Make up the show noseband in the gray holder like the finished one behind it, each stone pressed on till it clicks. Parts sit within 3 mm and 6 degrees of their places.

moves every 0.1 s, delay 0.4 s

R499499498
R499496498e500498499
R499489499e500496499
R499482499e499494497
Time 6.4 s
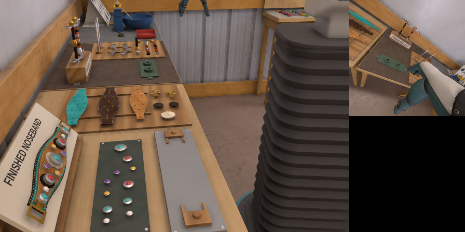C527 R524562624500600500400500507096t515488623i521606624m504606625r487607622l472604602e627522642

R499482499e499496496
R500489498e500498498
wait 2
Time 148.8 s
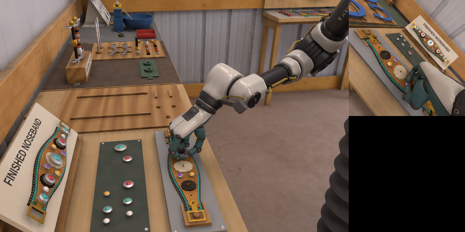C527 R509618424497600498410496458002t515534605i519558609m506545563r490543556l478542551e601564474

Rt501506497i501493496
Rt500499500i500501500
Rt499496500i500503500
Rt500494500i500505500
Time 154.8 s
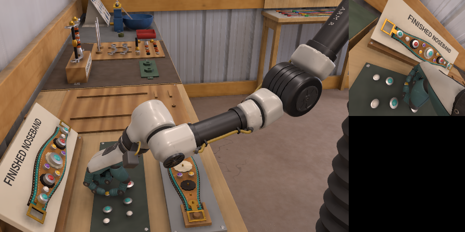C527 R463622393497600501401497516002t518534606i518558608m506543565r490542558l479540553e565565412

R538495529500507500500
R543498533500508500500
R543498533500508500500
R543498533500508500500
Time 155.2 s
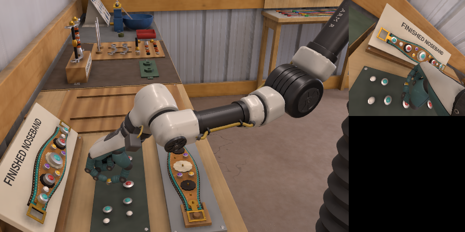C527 R466613395497600501402497518002t517533607i518557608m506545564r490542557l478541551e568568415

R542499532500508499500
R542499533501507499500
R537499528501506499500
R529499522500505500500
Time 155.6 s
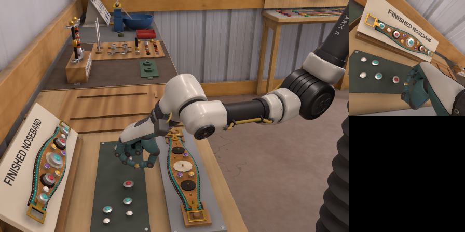C527 R481612407496600501404496528003t517533607i519557608m506545562r489543556l478542551e582575427

R518499513500504500500
R509499505
Rt501508496i501492496
R500499499
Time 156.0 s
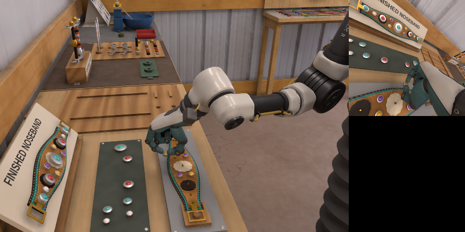C527 R497612420497600501407497537003t517533607i519557608m506545562r489543556l478542551e595577441

hold
hold
hold
hold
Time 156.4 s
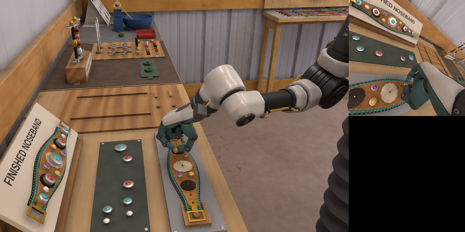C527 R502612424497600501409497540003t518533607i519557608m506545562r489543556l478542551e599577446

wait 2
R500505500
R500512500
R500514500
R500510500
R500505500
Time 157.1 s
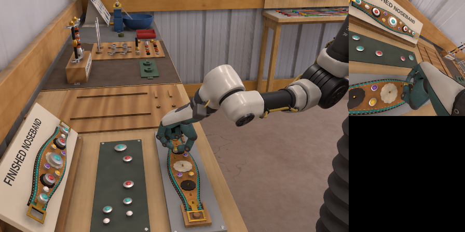C527 R502612424497600501408497540003t518533607i518557608m506545562r489543556l478542551e599577446

hold
hold
R501504500t501510495i502490494m500500501
R501508499t502517490i504484489m500500502l501499501
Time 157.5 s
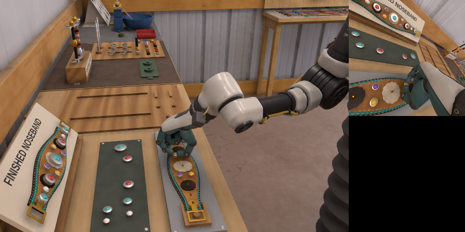C527 R501617424497600501408497540003t518533607i518557608m506545562r489543556l478542551e600577445

R501511499t503522486i505479485m500500501
R501514500
R501514500m500500499l500501500
R501513500
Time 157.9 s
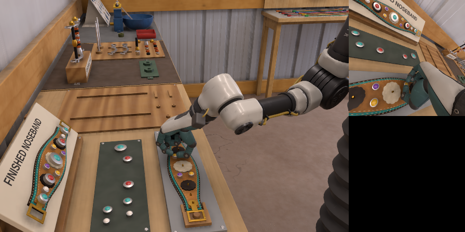C527 R501618424497600501408496540003t518533606i518557608m506545563r489543556l478542551e600577445

R501506500
R501500500
R501499500
hold
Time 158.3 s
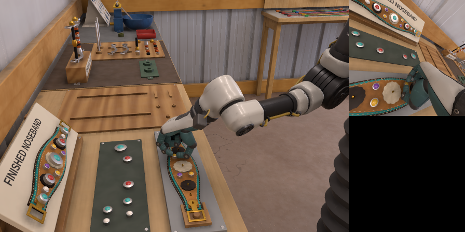C527 R501618424495600501408495540003t518534606i518558608m506545563r489543556l478541552e600577445

hold
Rt502518490i504483489
Rt500506497i501494497
Rt500499500i500501500
